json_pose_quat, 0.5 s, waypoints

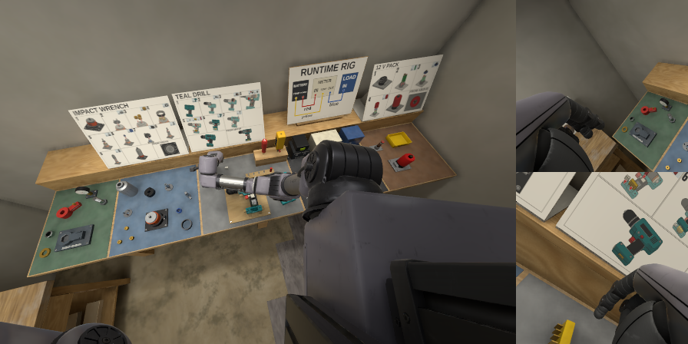R 453 -492 915, 0 0 -100, 24 -97 0, 33, tips 15 14 124, 23 79 126, 5 44 74, -11 40 66, -27 38 59. L 621 -50 1498, 0 0 -100, -100 0 0, 96, tips 15 12 123, 26 -105 124, 5 -106 125, -16 -106 122, -40 -102 103. Base. Head -83 62. Camera 168 -63 1723, 6 -46 -89, -99 -12 0
{"right": {"position": [0.453, -0.492, 0.915], "rotation": [0.000, -0.993, -0.121, 0.002], "gripper": 0.033, "thumb": [0.015, 0.014, 0.124], "index": [0.023, 0.079, 0.126], "middle": [0.005, 0.044, 0.074], "ring": [-0.011, 0.040, 0.066], "little": [-0.027, 0.038, 0.059]}, "left": {"position": [0.621, -0.050, 1.498], "rotation": [0.000, -0.707, 0.707, 0.000], "gripper": 0.096, "thumb": [0.015, 0.012, 0.123], "index": [0.026, -0.105, 0.124], "middle": [0.005, -0.106, 0.125], "ring": [-0.016, -0.106, 0.122], "little": [-0.040, -0.102, 0.103]}, "base": [0.000, 0.000, 0.000], "head": [-1.449, 1.088]}

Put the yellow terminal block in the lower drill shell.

{"right": {"position": [0.473, -0.508, 0.858], "rotation": [-0.003, -0.990, -0.140, 0.000], "thumb": [0.015, 0.013, 0.124], "index": [0.023, 0.080, 0.126]}}
